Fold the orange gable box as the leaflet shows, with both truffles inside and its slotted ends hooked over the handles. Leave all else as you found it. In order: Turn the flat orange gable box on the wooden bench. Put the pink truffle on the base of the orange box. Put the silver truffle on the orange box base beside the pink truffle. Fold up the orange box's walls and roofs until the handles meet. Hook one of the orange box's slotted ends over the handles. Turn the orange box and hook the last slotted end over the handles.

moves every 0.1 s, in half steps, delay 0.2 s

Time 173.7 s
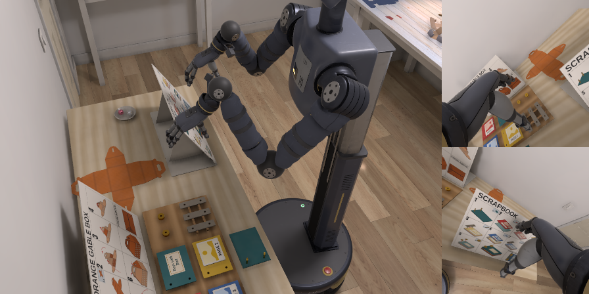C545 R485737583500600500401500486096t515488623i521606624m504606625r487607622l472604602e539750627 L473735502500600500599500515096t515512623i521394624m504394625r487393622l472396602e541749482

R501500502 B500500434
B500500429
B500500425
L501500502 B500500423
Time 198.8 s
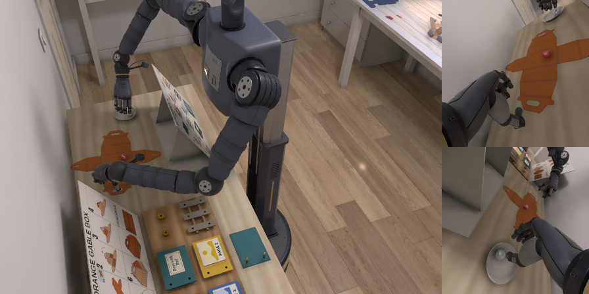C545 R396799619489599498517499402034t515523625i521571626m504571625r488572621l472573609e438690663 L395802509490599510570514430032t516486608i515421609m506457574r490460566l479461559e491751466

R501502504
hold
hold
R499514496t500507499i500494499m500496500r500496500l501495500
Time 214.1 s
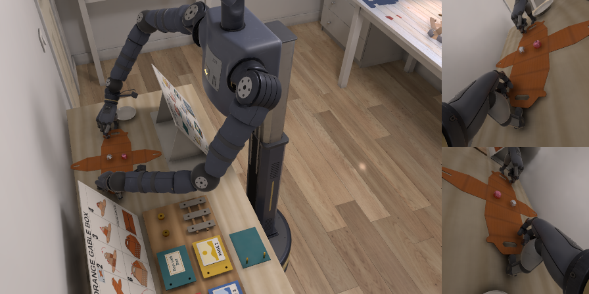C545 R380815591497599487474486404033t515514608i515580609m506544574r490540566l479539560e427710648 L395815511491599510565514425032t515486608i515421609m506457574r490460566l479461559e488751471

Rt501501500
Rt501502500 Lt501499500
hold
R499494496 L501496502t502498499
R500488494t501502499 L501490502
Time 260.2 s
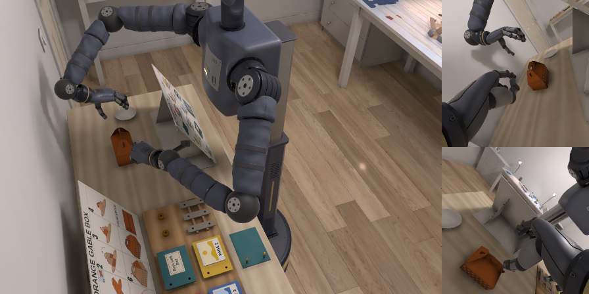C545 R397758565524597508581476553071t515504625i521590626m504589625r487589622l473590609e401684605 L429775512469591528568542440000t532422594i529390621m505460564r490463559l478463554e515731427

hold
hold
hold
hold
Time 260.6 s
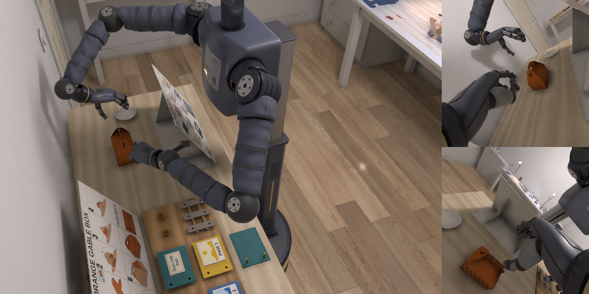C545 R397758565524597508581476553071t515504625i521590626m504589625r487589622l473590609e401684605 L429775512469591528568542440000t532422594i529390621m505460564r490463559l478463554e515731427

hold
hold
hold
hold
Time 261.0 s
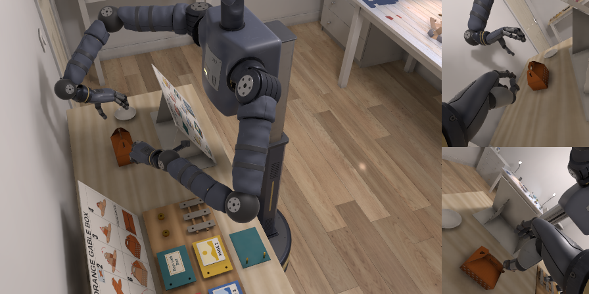C545 R397758565524597508581476553071t515504625i521590626m504589625r487589622l473590609e401684604 L429775512469591528568542440000t532422594i529390621m505460564r490463559l478463554e515731427

done
